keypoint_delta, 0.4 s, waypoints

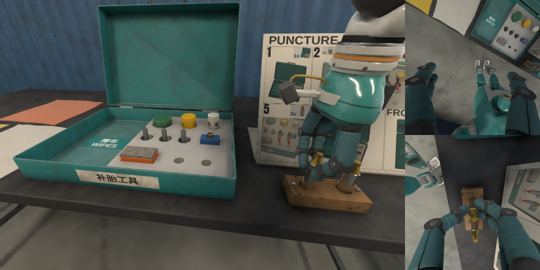R 183 176 219, -1 100 3, 13 -3 99, 10, tips 0 -15 145, 12 11 147, -12 13 147. L -331 -237 189, 0 100 0, 95 0 30, 126, tips 0 75 145, 12 -74 147, -12 -74 147. Base. Head -17 29. Camera 248, 0 48 88, 100 0 0

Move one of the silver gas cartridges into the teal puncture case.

R495456500501500510499501490t500504498i500497499m500495498 L500500500 B500500500
